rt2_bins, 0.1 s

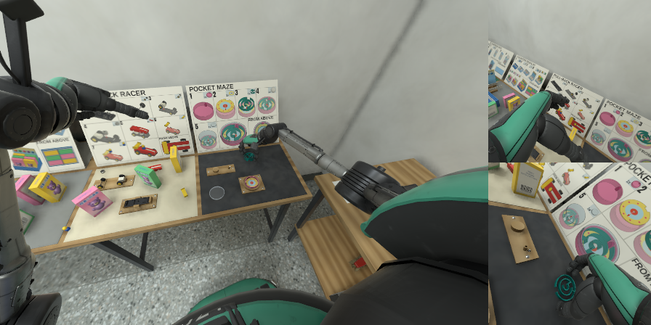R 613 -279 779, 1 0 -100, 90 44 0, 60, tips 15 10 124, 24 84 125, 6 84 125, -10 40 66, -21 39 59. L 498 78 1162, 52 -59 -62, -78 -62 -6, 96, tips 15 12 123, 21 -106 124, 4 -106 125, -13 -107 122, -28 -104 102. Camera 109 -31 1347, 61 -27 -74, -38 -93 3

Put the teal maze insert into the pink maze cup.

0 128 128 127 128 128 128 97 128 128 128 128 128 128 128 128 128 128 128 128 128 128 128 128 128 128 128 128 128 0 128 128 128 128 128 128 128 128 128 128 128 128 128 128 128
